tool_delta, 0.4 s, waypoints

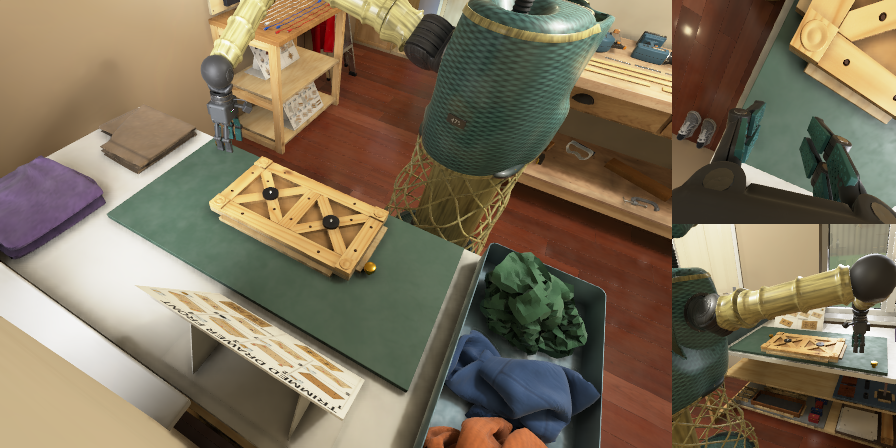R -300 719 954, 0 100 -1, -27 -1 -96, 57. Base. Camera 825, 5 76 65, 100 -7 0

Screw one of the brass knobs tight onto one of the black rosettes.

R429450514501500469500 B500500500
